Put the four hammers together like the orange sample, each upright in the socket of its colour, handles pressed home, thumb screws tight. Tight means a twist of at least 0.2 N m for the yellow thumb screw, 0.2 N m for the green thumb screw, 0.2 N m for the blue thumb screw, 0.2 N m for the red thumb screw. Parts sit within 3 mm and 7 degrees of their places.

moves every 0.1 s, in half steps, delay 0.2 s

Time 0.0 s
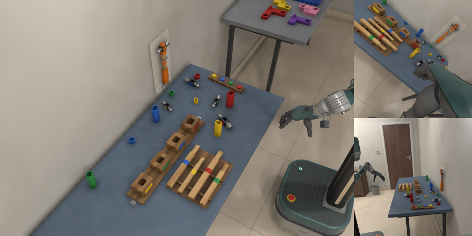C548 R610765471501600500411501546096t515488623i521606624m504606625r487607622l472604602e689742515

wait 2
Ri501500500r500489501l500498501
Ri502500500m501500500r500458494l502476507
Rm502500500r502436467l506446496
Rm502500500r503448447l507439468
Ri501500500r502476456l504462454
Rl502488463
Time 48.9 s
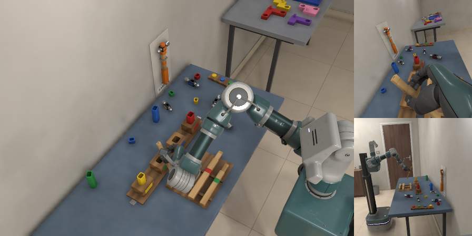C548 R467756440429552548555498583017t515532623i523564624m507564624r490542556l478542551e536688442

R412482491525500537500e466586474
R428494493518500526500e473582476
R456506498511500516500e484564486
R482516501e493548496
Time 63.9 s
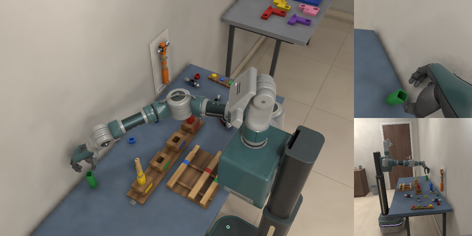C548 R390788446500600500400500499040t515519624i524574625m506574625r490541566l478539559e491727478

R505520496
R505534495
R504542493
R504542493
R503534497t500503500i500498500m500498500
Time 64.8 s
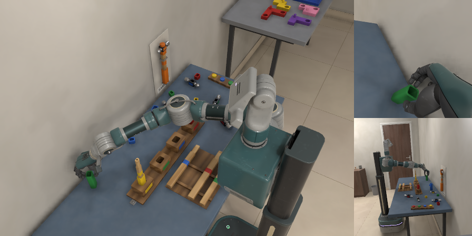C548 R390800445500600500400500499036t515522624i524573625m506573625r490541566l478539559e491734475

Rt500497501i500500501m500500501r500500501l500500501
Rt500502500m500499500
Rt500508498i500497499m500496499r500500498l500500499
Rt500503500i500496500m500496500r500499500l501500500
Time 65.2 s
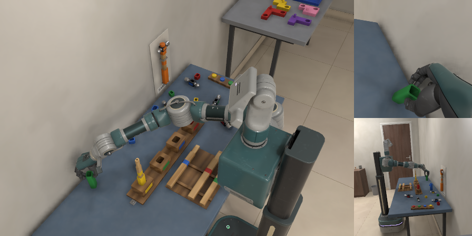C548 R390801445500600500400500499031t515525624i523571625m506571625r490540566l479539560e491734475

Rt500502501r500500501l501500500
Rt500498501i500502501m500501501r500500501l500500501
Rt501507498i500499499m500499499r500501499l500500499
Rt501514495i499495498m500494497r500500497l500500497
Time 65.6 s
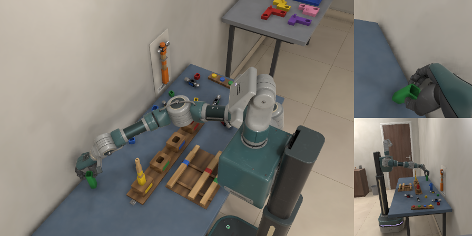C548 R390800445500600500400500499026t515528625i523569625m506568625r490540566l479539559e491734475

Rt502519494i499489498m500489497
Rt501517495i499490498r500500497l501500497
Rr500500497
Rl501501498
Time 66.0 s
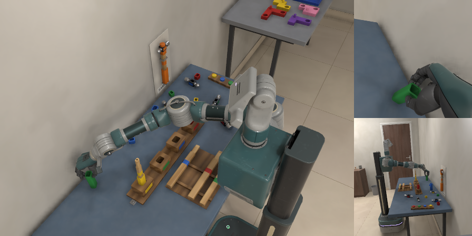C548 R390801445500600500400500499022t516531623i523567625m506567625r490540563l479539556e491734475

Rr500500497l500500498
hold
R504496499r500500497l500500498
R504486499
R506474500
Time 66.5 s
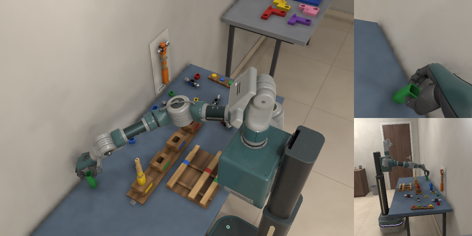C548 R391800445500600500400500499021t516531624i523567625m506567625r491540559l479539554e491734475

R528462505r499501498l500501499
R553454510e528482569
R576450520e543486588
R589448523500502500500r500502499l500501499e552478591
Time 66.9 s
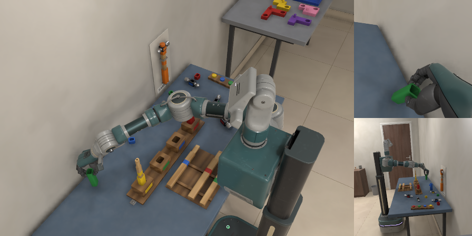C548 R396794446500600500400500499021t516531624i523567625m506567625r490541557l479540552e494730484

R596452525500504500500
R598456525500508500500
R598460525499518498500
R598460525499526498500
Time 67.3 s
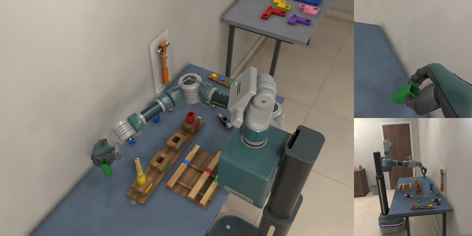C548 R415784452499600500400499503021t516531624i523567625m506567625r490542556l478541551e506725502

R601468526499530498500
R602476530500530500500
R602486532500532500500
R602496532499532498500
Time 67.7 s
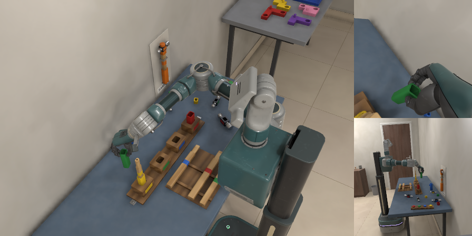C548 R436777458498600500403498522021t516531624i523567625m506567625r490542556l478541551e518721514

R602506532501532498500
R598514531501530498500
R582520525499524498500
R561526518499518498500
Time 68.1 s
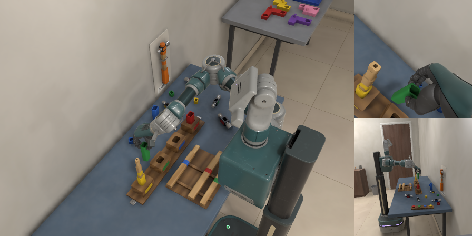C548 R457777465498600500410498544021t516531624i523567625m506567625r490542556l478541551e530721521

R534526509502510499500
R513524501502504499500
R501514498
hold
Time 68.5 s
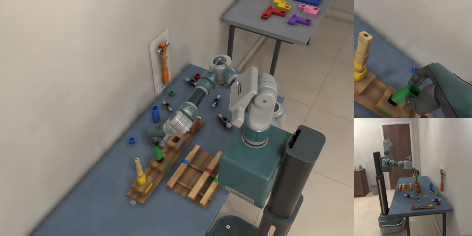C548 R465782468498600501414498551021t516531624i523567625m506567625r490542556l478541551e534725523

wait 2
R501500498
R501502496499500498500
R503504495498500499500
R503506495
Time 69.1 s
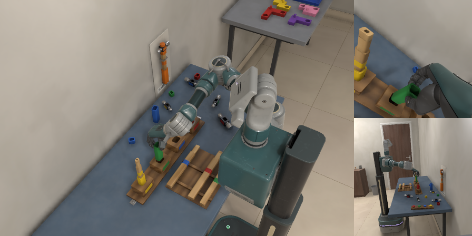C548 R465783468499600500414499551021t516531624i523567625m506567625r490542556l478541551e534725523

R503506497
R501506498
R500504500
R500504500
